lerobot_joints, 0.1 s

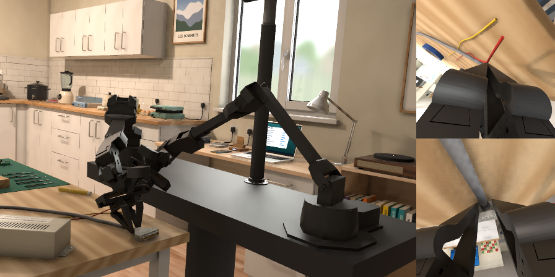R joints 53 60 49 33 54 -67, 371 101 16, -15 54 -83, -97 -26 1, 21. L joints 78 45 75 -53 60 133, 310 -36 56, 71 -2 -70, -31 89 -34, 0. Camera 919 977 379, -66 -74 -11, -75 66 6
{"right_j1.pos": 53.5, "right_j2.pos": 59.7, "right_j3.pos": 48.9, "right_j4.pos": 33.3, "right_j5.pos": 53.8, "right_j6.pos": -67.3, "right_grip.pos": 32, "left_j1.pos": 78.2, "left_j2.pos": 44.9, "left_j3.pos": 75.4, "left_j4.pos": -52.9, "left_j5.pos": 60.2, "left_j6.pos": 133.1, "left_grip.pos": 0}

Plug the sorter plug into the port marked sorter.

{"right_j1.pos": 53.5, "right_j2.pos": 59.3, "right_j3.pos": 49.6, "right_j4.pos": 33.2, "right_j5.pos": 53.4, "right_j6.pos": -66.3, "right_grip.pos": 16, "left_j1.pos": 78.2, "left_j2.pos": 44.9, "left_j3.pos": 75.4, "left_j4.pos": -52.9, "left_j5.pos": 60.2, "left_j6.pos": 133.1, "left_grip.pos": 1}
